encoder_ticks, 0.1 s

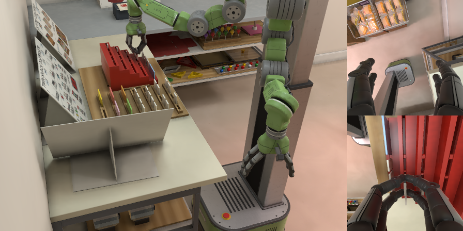R joints 30 -7 56 63 121 147 91, 450 -409 982, 0 0 -100, 100 1 0, 0, tips 19 -5 146, 18 6 145, -18 8 146, -18 -8 146. L joints 62 -32 72 69 126 141 -136, 244 506 971, 0 0 -100, 95 -32 0, 126, tips 18 74 147, 18 -74 147, -18 -74 147, -18 74 147. Torso joints 816. Base. Camera 840 1282 1872, -26 -76 -60, -95 32 2
2389,1966,2685,2768,3426,3715,3081,0,19,-5,146,18,6,145,-18,8,146,-18,-8,146,2756,1689,2867,2835,3477,3650,506,126,18,74,147,18,-74,147,-18,-74,147,-18,74,147,816,0,0,2048

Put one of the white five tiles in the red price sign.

2388,1967,2676,2774,3432,3707,3088,0,19,4,141,18,-8,138,-18,-7,138,-18,8,138,2756,1689,2867,2834,3477,3650,506,126,18,74,147,18,-74,147,-18,-74,147,-18,74,147,816,0,0,2048
